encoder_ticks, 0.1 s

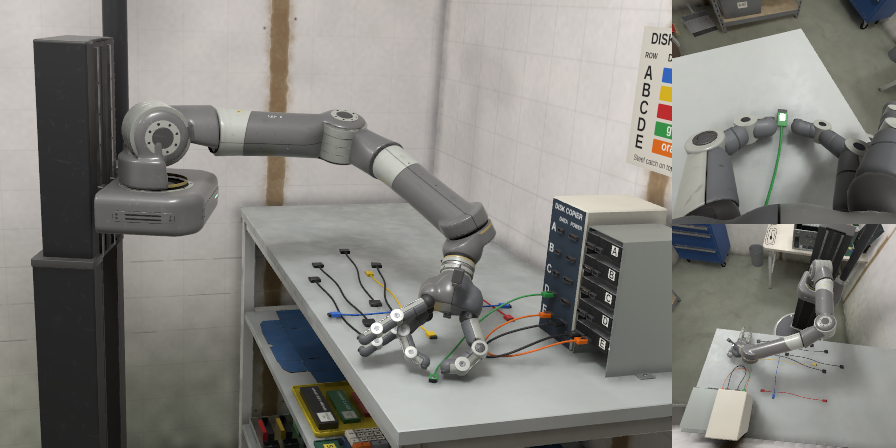R joints -24 90 -73 81 27 62 137, 605 -348 19, -23 -65 -72, -97 20 13, 17, tips 0 -21 158, 30 124 157, 0 19 160, -30 124 157. Torso joints 773. Base. Camera 432 -1663 613, 0 97 -26, 100 2 5
1770,3070,1215,2975,2354,2749,3603,17,0,-21,158,30,124,157,0,19,160,-30,124,157,773,0,0,2048

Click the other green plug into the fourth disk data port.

1770,3076,1219,2975,2361,2741,3607,17,0,-20,158,30,124,157,0,19,160,-30,124,157,773,0,0,2048
